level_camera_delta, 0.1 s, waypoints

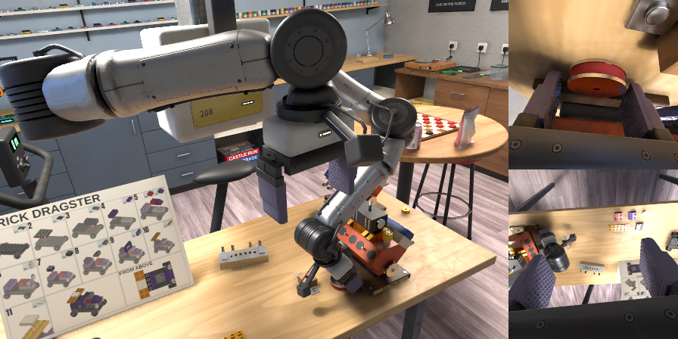R 51 213 365, 0 100 0, -86 0 -52, 94. L 176 621 649, 45 87 21, -41 -1 91, 66. Base. Camera 645, -4 43 90, 100 8 0

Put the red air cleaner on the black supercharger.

R500500500 L501502501500500500500 B500500500
